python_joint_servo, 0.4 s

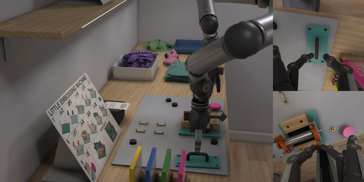R joints 93 19 -113 123 -70 -9 -63, 357 -67 141, -1 -1 -100, -26 -97 1, 10, tips 0 -15 144, 23 87 142, 0 12 146, -23 78 145. L joints 88 60 -121 120 -62 -17 60, 381 304 81, 0 1 -100, -7 100 1, 25, tips 0 22 145, 23 -102 129, 0 -20 147, -23 -102 129. Torso joints 875. Base. Camera 337 1568 765, 19 -92 -35, -98 -21 -1
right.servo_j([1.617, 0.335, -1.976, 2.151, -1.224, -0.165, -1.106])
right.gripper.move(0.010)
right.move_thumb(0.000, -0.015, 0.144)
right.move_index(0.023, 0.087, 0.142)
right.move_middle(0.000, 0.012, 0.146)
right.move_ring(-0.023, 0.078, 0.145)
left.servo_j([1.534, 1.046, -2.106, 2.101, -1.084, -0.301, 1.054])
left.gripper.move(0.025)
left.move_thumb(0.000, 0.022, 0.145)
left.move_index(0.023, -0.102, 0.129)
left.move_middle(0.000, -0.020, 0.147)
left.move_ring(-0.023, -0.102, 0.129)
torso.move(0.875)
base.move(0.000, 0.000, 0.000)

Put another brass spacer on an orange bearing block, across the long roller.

right.servo_j([1.598, 0.333, -1.989, 2.133, -1.213, -0.185, -1.122])
right.gripper.move(0.000)
right.move_thumb(0.000, -0.008, 0.141)
right.move_index(0.023, 0.089, 0.141)
right.move_middle(0.000, 0.001, 0.142)
right.move_ring(-0.023, 0.077, 0.145)
left.move_index(0.023, -0.101, 0.130)
